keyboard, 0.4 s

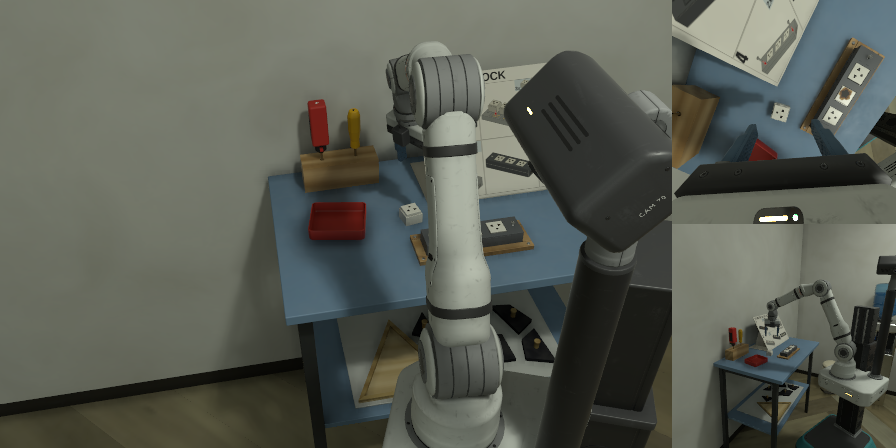R 130 794 1206, 11 99 10, 65 0 -76, 77. Base. Camera 958, -4 62 78, 100 6 0

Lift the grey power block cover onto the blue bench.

> d69 f37 s54 k3 e19 j4
